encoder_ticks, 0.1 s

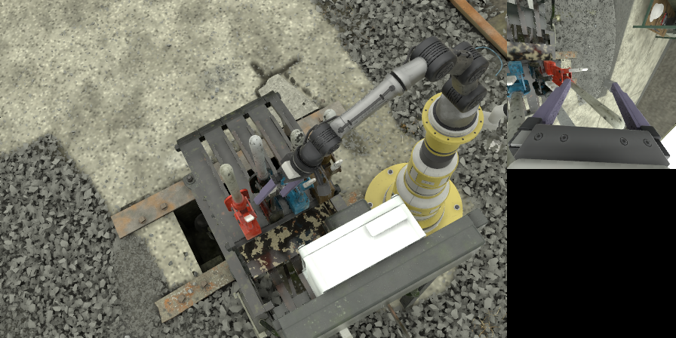R joints 39 15 20 71 -11 37 100, 455 -408 1096, 40 -47 -78, 60 -51 62, 80. Camera 868 -157 2374, -34 -23 -91, -30 95 -12
2497,2217,2276,2852,1928,2469,3181,80

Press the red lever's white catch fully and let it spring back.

2498,2213,2271,2850,1931,2481,3176,80
